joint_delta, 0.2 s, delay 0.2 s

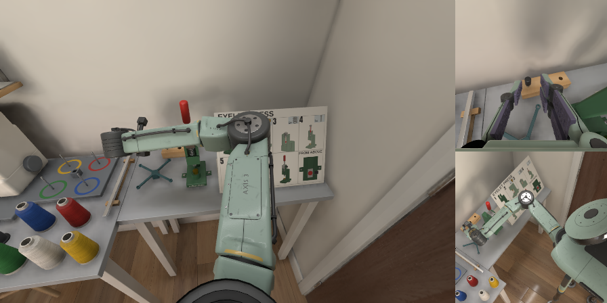R joints 15 101 -98 104 45 -88 -79, 827 267 125, 80 -12 -58, -14 -99 1, 34. Torso joints 605. Base. Camera 240 -1 582, 75 -1 -66, -1 -100 0

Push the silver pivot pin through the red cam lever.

R482488487471481508503500 B500500500
